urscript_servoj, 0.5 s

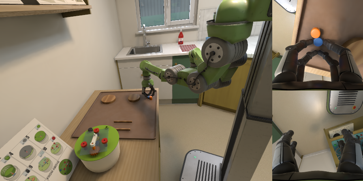R joints 48 -33 41 110 107 162 -30, 251 -386 34, 0 0 -100, 0 100 0, 126, tips 18 -74 147, 18 74 147, -18 74 147, -18 -74 147. L joints -32 25 44 22 144 111 36, 545 -97 21, 0 0 -100, 76 65 0, 24, tips 18 21 146, 18 -19 146, -18 -6 146, -18 7 147. Torso joints 743. Base. Camera 101 813 647, 45 -74 -49, -88 -46 -12
servoj([0.8349, -0.5791, 0.7104, 1.9220, 1.8745, 2.8313, -0.5313]) # right
rq_move(0) # right
set_thumb([0.018, -0.074, 0.147]) # right
set_index([0.018, 0.074, 0.147]) # right
set_middle([-0.018, 0.074, 0.147]) # right
set_ring([-0.018, -0.074, 0.147]) # right
servoj([-0.5636, 0.4438, 0.7715, 0.3768, 2.5125, 1.9392, 0.6364]) # left
rq_move(207) # left
set_thumb([0.018, 0.021, 0.146]) # left
set_index([0.018, -0.019, 0.146]) # left
set_middle([-0.018, -0.006, 0.146]) # left
set_ring([-0.018, 0.007, 0.147]) # left
set_torso([0.743])
set_base([0.000, 0.000, 0.0000])

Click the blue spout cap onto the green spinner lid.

rq_move(241) # left
set_thumb([0.018, 0.010, 0.143]) # left
set_index([0.018, -0.003, 0.140]) # left
set_middle([-0.018, 0.011, 0.138]) # left
set_ring([-0.018, -0.011, 0.138]) # left
set_base([0.000, 0.000, -0.0002])
